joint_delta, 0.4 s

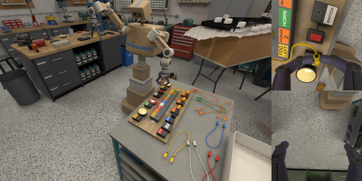R joints 147 10 -145 67 -85 63 31, 430 -291 1222, 2 0 -100, 0 100 0, 126, tips 0 -74 146, 0 74 147. L joints 108 2 121 91 58 18 -75, 373 485 916, -3 -1 -100, 31 -95 0, 8, tips 0 13 130, 0 -11 130. Torso joints 527. Base. Camera 1256 840 1551, -64 -48 -60, -60 80 0

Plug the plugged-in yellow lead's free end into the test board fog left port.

Ri500500500 L549456505503450609700492t500479484i500529477
